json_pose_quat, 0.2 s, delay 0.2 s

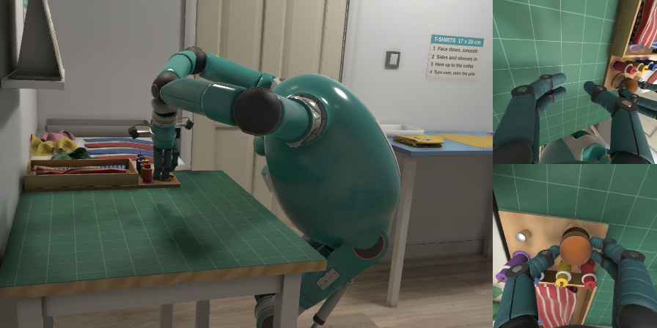R 442 29 59, 0 0 -100, -49 87 0, 43, tips 0 -30 145, 12 29 147, -12 29 147. L 427 237 91, 14 -38 -92, 30 -86 40, 26, tips 0 22 145, 12 -21 146, -12 -21 146. Base. Camera 207 1540 412, 0 -98 -22, -100 -1 6
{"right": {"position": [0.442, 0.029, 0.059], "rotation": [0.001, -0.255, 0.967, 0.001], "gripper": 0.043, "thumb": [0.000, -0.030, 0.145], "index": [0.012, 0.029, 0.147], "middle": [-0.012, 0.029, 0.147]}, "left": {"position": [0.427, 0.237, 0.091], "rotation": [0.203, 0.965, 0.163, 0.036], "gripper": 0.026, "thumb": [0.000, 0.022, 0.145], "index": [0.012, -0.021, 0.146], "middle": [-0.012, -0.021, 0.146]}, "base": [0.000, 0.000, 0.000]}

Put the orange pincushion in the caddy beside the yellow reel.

{"right": {"position": [0.442, 0.029, 0.047], "gripper": 0.028, "thumb": [0.000, -0.022, 0.144], "index": [0.012, 0.022, 0.146], "middle": [-0.012, 0.023, 0.146]}, "left": {"middle": [-0.012, -0.020, 0.146]}}
